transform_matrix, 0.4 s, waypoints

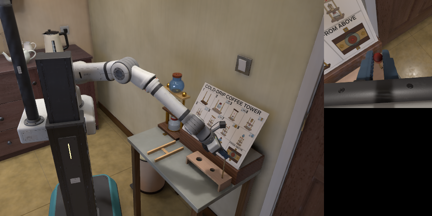R -459 -675 188, -13 -68 -72, -98 18 2, 15. Base. Camera -1246 -141 929, 83 -25 -49, -27 -96 3
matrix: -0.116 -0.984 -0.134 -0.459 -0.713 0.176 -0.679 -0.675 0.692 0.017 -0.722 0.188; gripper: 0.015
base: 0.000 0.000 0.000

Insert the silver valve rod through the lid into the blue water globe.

matrix: -0.110 -0.986 -0.128 -0.413 -0.714 0.168 -0.680 -0.668 0.692 0.016 -0.722 0.271; gripper: 0.009
